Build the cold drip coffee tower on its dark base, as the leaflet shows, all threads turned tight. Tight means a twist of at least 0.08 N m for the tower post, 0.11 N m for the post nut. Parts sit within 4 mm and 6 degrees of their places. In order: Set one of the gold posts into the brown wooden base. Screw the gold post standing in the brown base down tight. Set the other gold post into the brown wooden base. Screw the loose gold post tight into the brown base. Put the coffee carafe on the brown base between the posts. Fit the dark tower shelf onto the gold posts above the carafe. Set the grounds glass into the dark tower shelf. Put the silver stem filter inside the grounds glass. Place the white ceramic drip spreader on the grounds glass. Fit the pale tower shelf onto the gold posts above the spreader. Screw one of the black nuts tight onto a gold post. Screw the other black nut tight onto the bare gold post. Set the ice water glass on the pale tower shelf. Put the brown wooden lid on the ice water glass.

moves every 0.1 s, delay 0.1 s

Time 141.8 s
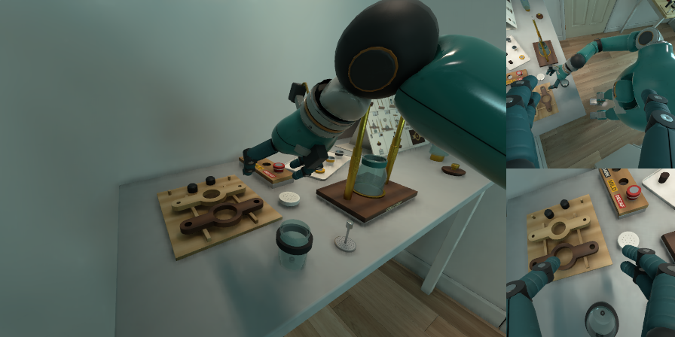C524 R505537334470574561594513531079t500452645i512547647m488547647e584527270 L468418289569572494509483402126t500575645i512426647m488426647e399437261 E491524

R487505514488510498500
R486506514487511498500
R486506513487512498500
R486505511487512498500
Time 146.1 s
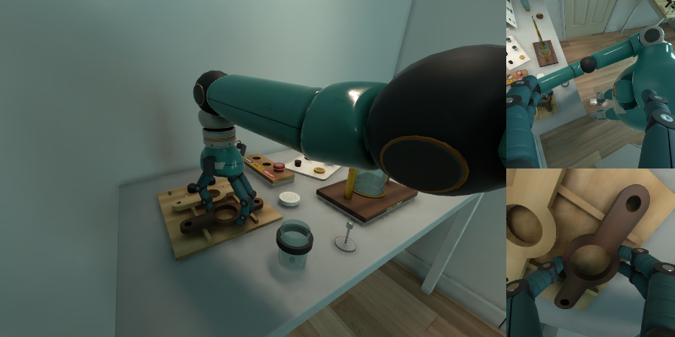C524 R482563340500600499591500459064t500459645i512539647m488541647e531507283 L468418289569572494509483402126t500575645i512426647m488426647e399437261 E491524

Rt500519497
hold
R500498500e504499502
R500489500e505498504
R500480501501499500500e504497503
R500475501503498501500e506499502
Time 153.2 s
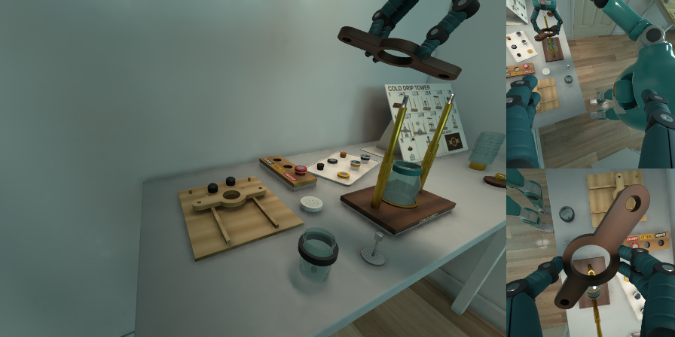C524 R555490341466594493458492591064t500459645i512539647m488541647e608465284 L468418289569572494509483402126t500575645i512426647m488426647e399437261 E491524

R522503513505484492500e495485502
R522503514505484492500e495485502
R522502514505484492500e495486502
R522503514505485492500e494491503
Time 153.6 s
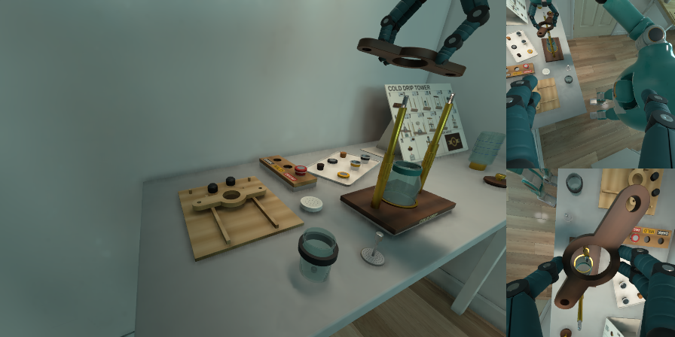C524 R565491347479598494437492577064t500459645i512539647m488541647e605459285 L468418289569572494509483402126t500575645i512426647m488426647e399437261 E491524

R522502513506485492500
R521502513505484492500
R521504513505484492500
R519506512505486492500
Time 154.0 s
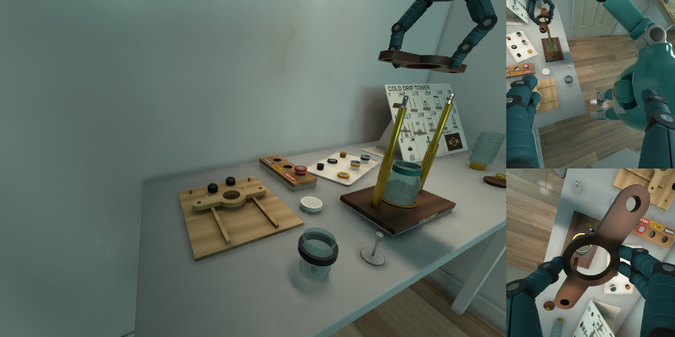C524 R575492353492600498420495560064t500459645i512539647m488541647e603457287 L468418289569572494509483402126t500575645i512426647m488426647e399437261 E491524

R517510510504488493500
R510514506502493496500
R504517503501497499500
R501511501
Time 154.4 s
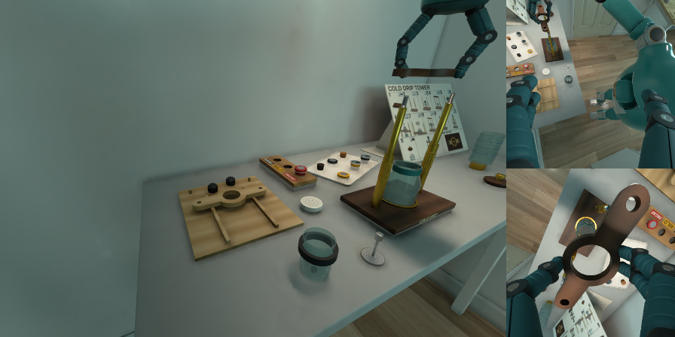C524 R580498356498600501413498550064t500459645i512539647m488541647e604459287 L468418289569572494509483402126t500575645i512426647m488426647e399437261 E491524

R500503500
hold
hold
R504504498501500499500
R508509496
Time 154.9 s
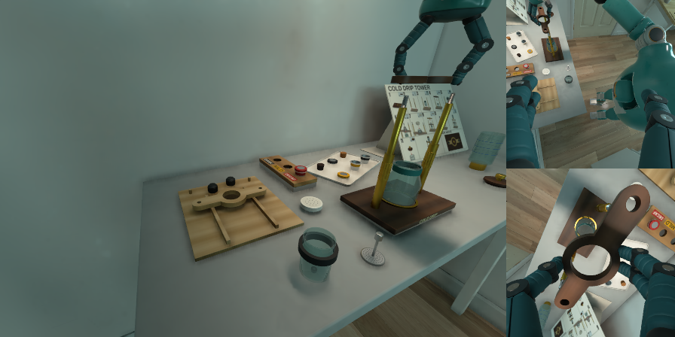C524 R580499356498600502413498549064t500459645i512539647m488541647e605460286 L468418289569572494509483402126t500575645i512426647m488426647e399437261 E491524

R508510495501501500500
R506509497
R503509499
R501509500
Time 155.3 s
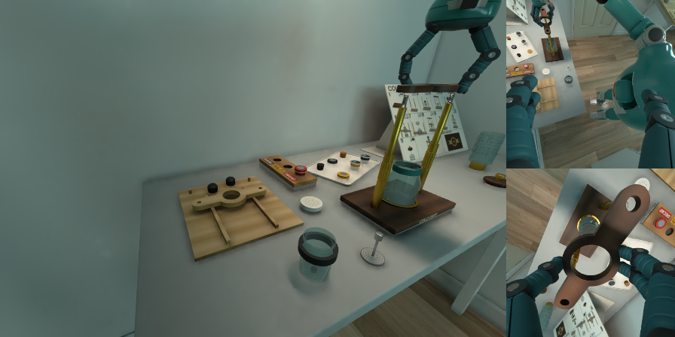C524 R583503355499600503414497550064t500459645i512539647m488541647e608462284 L468418289569572494509483402126t500575645i512426647m488426647e399437261 E491524

R500511500
R499513500
R500512500
R500509500
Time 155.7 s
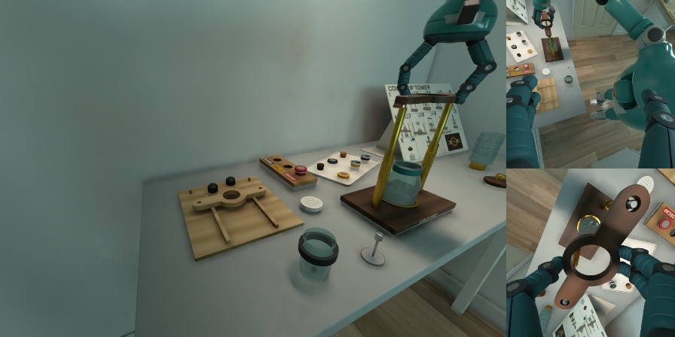C524 R583509355499600503413497550064t500459645i512539647m488541647e609464283 L468418289569572494509483402126t500575645i512426647m488426647e399437261 E491524

hold
hold
R500500500
hold
hold
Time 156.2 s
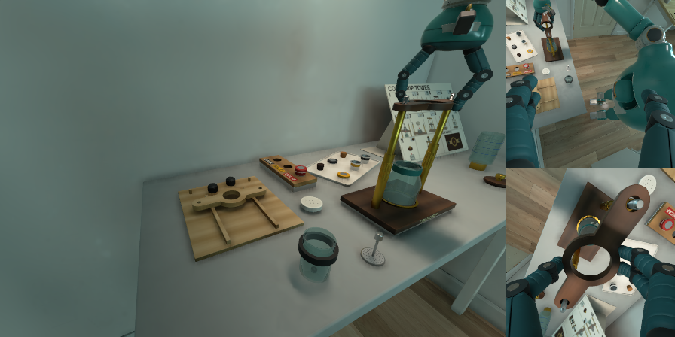C524 R583510355499600503414497550064t500459645i512539647m488541647e609465283 L468418289569572494509483402126t500575645i512426647m488426647e399437261 E491524

R501503500
R501507500
R501509500
R500510500
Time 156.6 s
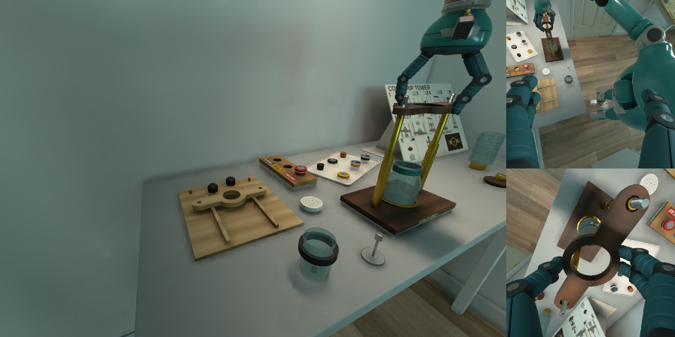C524 R584513355499600503414497550064t500459645i512539647m488541647e609466283 L468418289569572494509483402126t500575645i512426647m488426647e399437261 E491524

R500516500
R500522500
R500525500e502507498
R500525500
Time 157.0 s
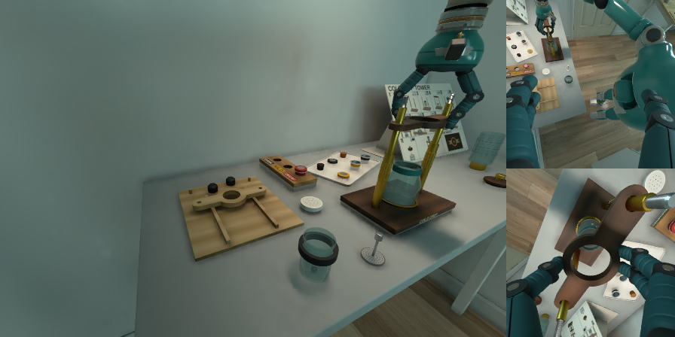C524 R583522355499600503413497550064t500459645i512539647m488541647e610469283 L468418289569572494509483402126t500575645i512426647m488426647e399437261 E491524

R500523500
R500521500
R500516500
R500510500
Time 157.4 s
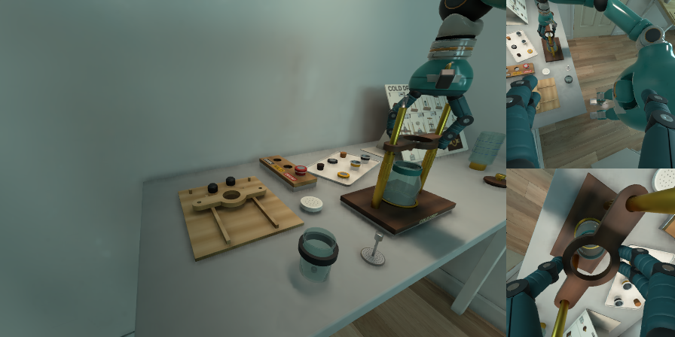C524 R583531355498600503413497550064t500459645i512539647m488541647e610473282 L468418289569572494509483402126t500575645i512426647m488426647e399437261 E491524

hold
R500501500
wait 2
Rt500510499i500492499m500492500
Rt500500501i500499500m500500501
Rt500499500i500501500m500501500
Rt500498500i500503500m500502500
Rt500497499i500504500m500504499
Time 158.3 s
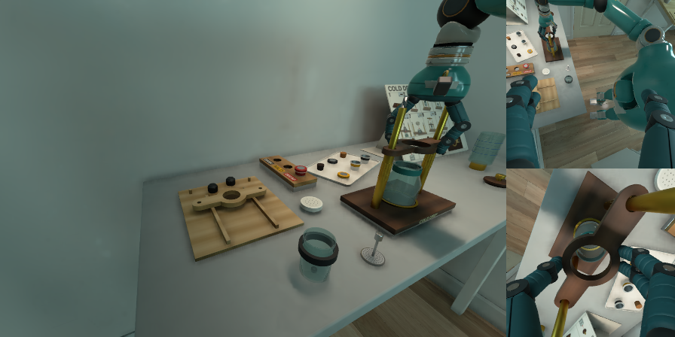C524 R583532355498600503414497550067t500457646i512541647m488542647e610474282 L468418289569572494509483402126t500575645i512426647m488426647e399437261 E491524

Rt500493500i500507500m500507500
Rt500494500m500505500
Rt500497500
hold
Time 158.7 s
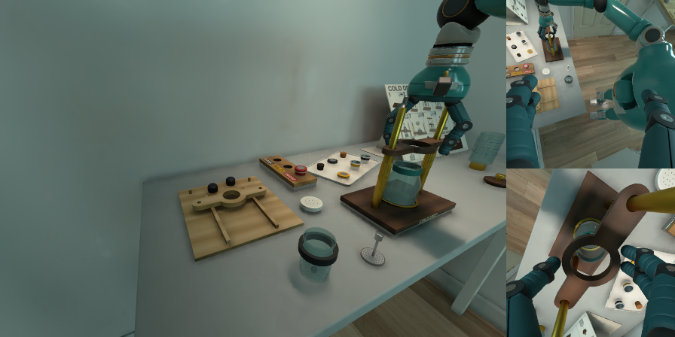C524 R583532355498600503414497550080t500451645i512548647m488548647e610474282 L468418289569572494509483402126t500575645i512426647m488426647e399437261 E491524

hold
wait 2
R500489499
R500476499
R501468499
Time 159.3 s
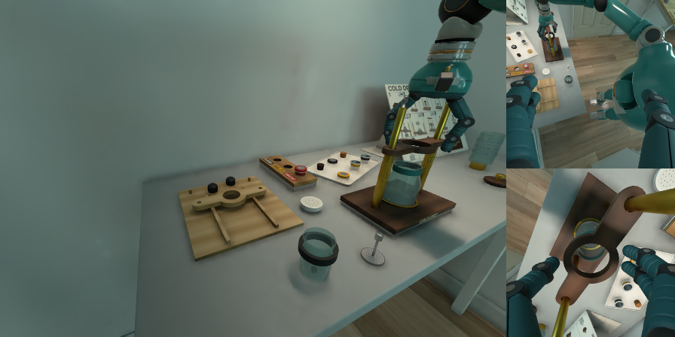C524 R583527355498600503414497550080t500451645i512548647m488548647e610472282 L468418289569572494509483402126t500575645i512426647m488426647e399437261 E491524

R500466499
R500465499
R498467499t500505500i500496500m500496500
R486477498500502500500t500506500
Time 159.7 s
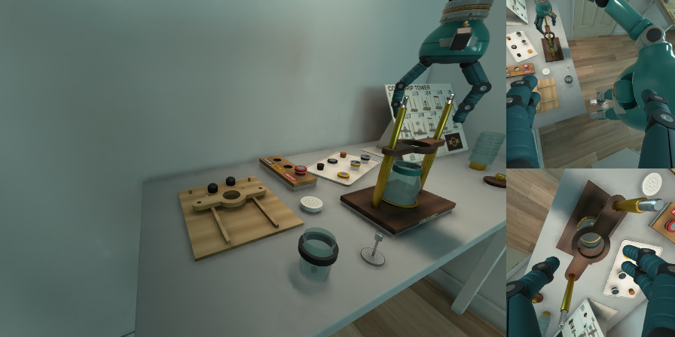C524 R583512354499600503414497550079t500452645i512547647m488548647e610466283 L468418289569572494509483402126t500575645i512426647m488426647e399437261 E491524

R472489496500503499500i500496500m500495500
R463504487499503499500t500501500m500498500e496500503
R460516478t500511499i500490499m500490499
R460522472500501500500t500503500i500498500m500498500
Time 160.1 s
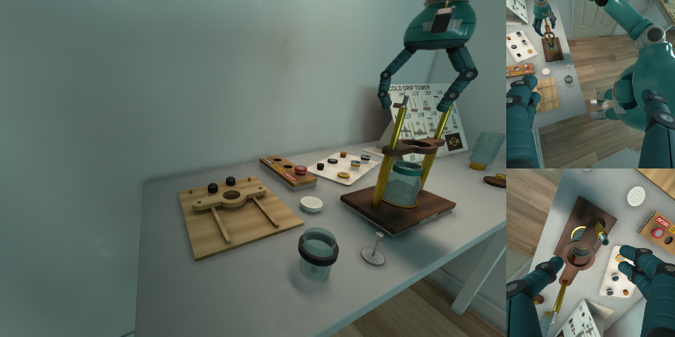C524 R569512348500600503416498553067t500458645i512542647m488542647e609466284 L468418289569572494509483402126t500575645i512426647m488426647e399437261 E491524

R462523470t500498500
R462523470
R461524469499500500500
R461524469
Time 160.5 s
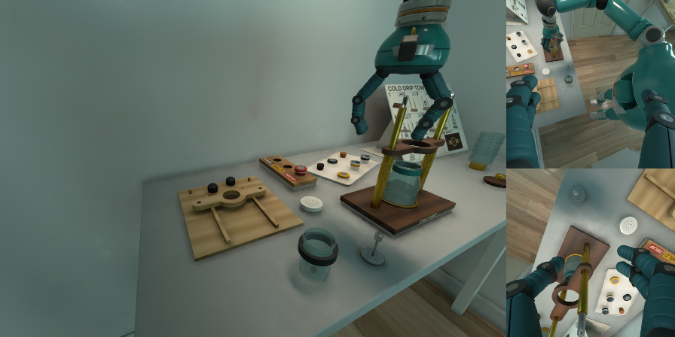C524 R552523335500600503416498554068t500457645i512542647m488541647e609471284 L468418289569572494509483402126t500575645i512426647m488426647e399437261 E491524

R462523470
R462523470e488512507
R462523470e486512508
R463522470499501500500
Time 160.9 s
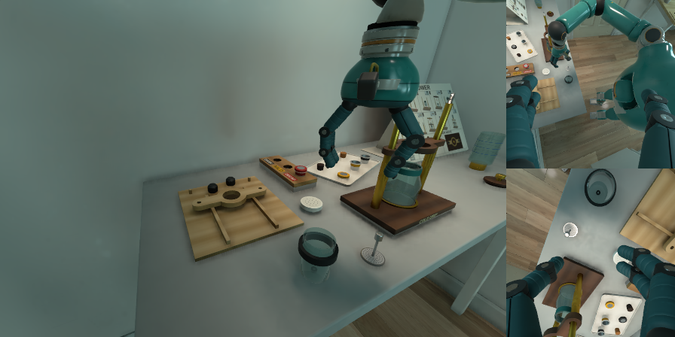C524 R535533321500600503416499554068t500457645i512542647m488541647e603477287 L468418289569572494509483402126t500575645i512426647m488426647e399437261 E491524

R466521472
R472514477499500500500
R481508484498500501500
R490504491
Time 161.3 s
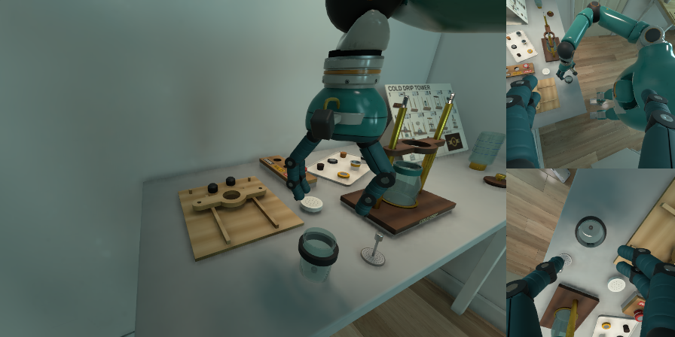C524 R523539310500600501416500555068t500457645i512542647m488541647e596483290 L468418289569572494509483402126t500575645i512426647m488426647e399437261 E491524

hold
R500500500500500500500
hold
R500502500
R500511499
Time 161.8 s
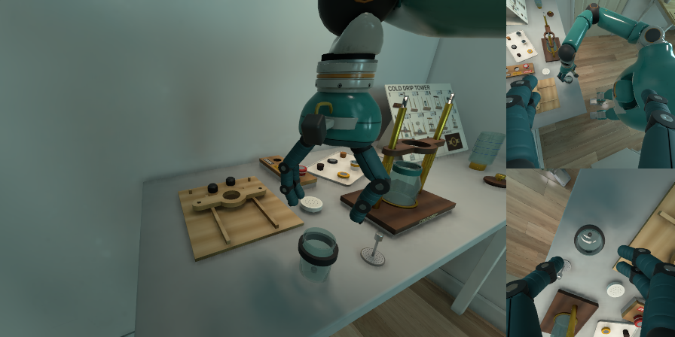C524 R523540310500600500416500555068t500457645i512542647m488541647e596483290 L468418289569572494509483402126t500575645i512426647m488426647e399437261 E491524

R499521497
R499525497
R500525498500500499500
R500523499
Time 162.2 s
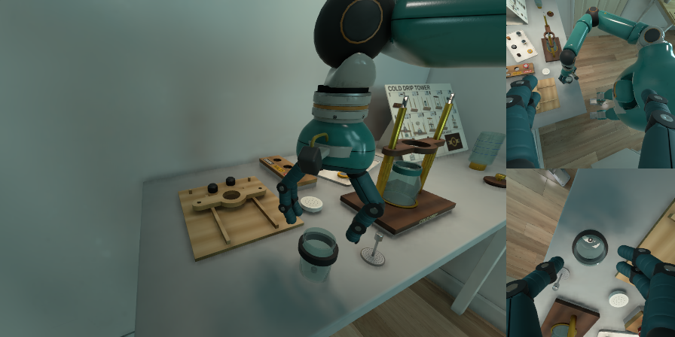C524 R522550309500600500416500555068t500457645i512542647m488541647e595489289 L468418289569572494509483402126t500575645i512426647m488426647e399437261 E491524

R500519499
R500511500
R500504500
hold
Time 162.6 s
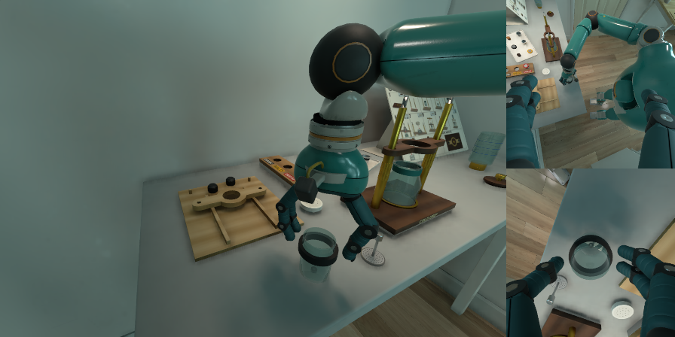C524 R522555308501600500416501555068t500457645i512542647m488541647e594491289 L468418289569572494509483402126t500575645i512426647m488426647e399437261 E491524

Rt500504500i500496500m500496500
Rt500512500i500488500m500488500
Rt500512500i500488500m500488500
Rt500504500i500498500m500498500
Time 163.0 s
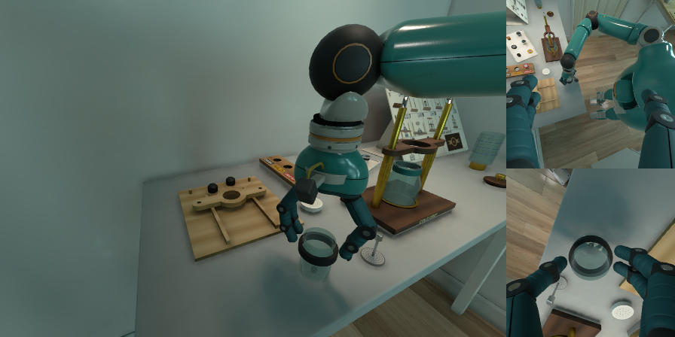C524 R522555308500600500416500555051t500466645i512533647m488533647e595491288 L468418289569572494509483402126t500575645i512426647m488426647e399437261 E491524

Rt500505499i500496499m500496499
Rm500497499
Rt500506499i500495499m500495499
R500500500i500495499
Rm500496500
Rm500496500
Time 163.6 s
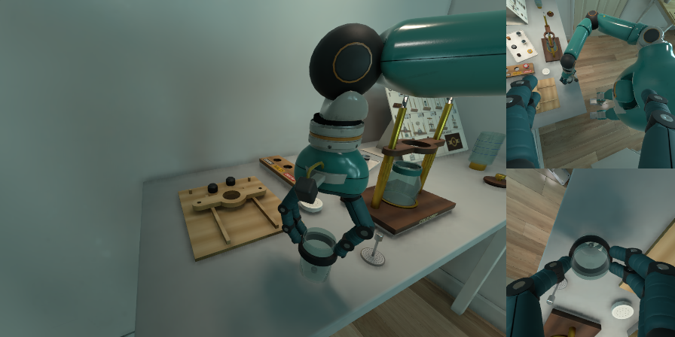C524 R522555308500600500416500555046t500468645i512531646m488531646e595491289 L468418289569572494509483402126t500575645i512426647m488426647e399437261 E491524

Rt500505500i500496500
R500499500t500506499i500496500m500495499
R500491500t500507499i500495500m500494499
R500481501t500508498i500493499m500493499
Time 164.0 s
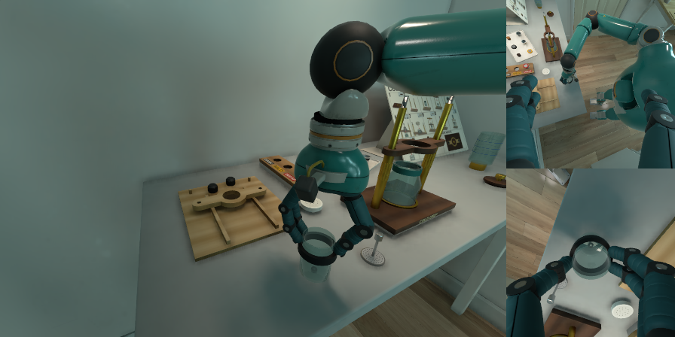C524 R522553308500600500416501555043t500470645i512530646m488529646e595491289 L468418289569572494509483402126t500575645i512426647m488426647e399437261 E491524

R502474508501500500500t500509498i500492498
R504472516501501499500t500510498i500492498m500492498
R508472528502501498500t500511498i500491498m500491498
R511472538503501498500t500512497i500490498
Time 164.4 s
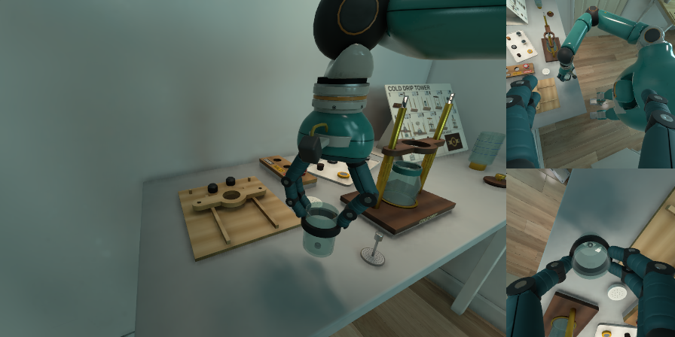C524 R524543313501600501417501555042t500470645i512529646m488529647e595486290 L468418289569572494509483402126t500575645i512426647m488426647e399437261 E491524

R512473542503501498500t500513497i500489498m500490498e496479506
R513473542503501498500i500488497m500489497
R514473541503501498500t500514496m500488497
R516473541503501498500t500515496i500487497m500487497
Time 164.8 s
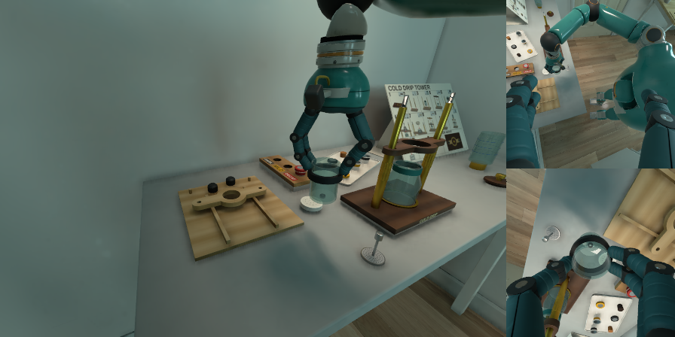C524 R530530334505600506418500557042t500471645i512529647m488529647e592476293 L468417289569572494509483402126t500575645i512426647m488426647e399436261 E491524

R520475539
R524476538t500514496m500488497
R529477536500499500500
R532478534499498500500t500513497i500488497
